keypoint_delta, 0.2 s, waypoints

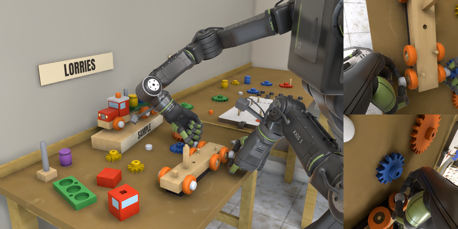R 76 410 872, 53 51 -68, 49 46 74, 8, tips 17 30 107, 18 61 108, 6 44 67, -10 41 59, -21 41 54. L 173 412 813, -24 49 84, 35 -76 55, 8, tips 17 -31 106, 18 -62 108, 6 -45 63, -10 -43 56, -22 -41 51. Base. Camera 1244, 0 34 94, 100 -1 0

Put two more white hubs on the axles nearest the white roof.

R502505500504501503496494491t500501498i501495498m500500500r500500500l501500500 L494504502502508495507496504t500497498i501505498m500500500r500500500l501501500 B500500500
